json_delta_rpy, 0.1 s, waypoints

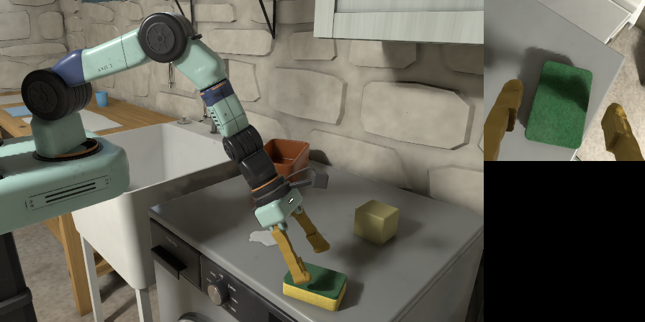R 301 -367 65, 19 -54 -82, -95 -33 0, 82. Camera -143 -687 447, 63 69 -36, 74 -67 -1

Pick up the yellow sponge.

{"arm": {"position": {"x": 4.1, "y": -11.1, "z": -34.3}, "rotation": {"roll": -0.7, "pitch": 0.0, "yaw": 0.3}}}
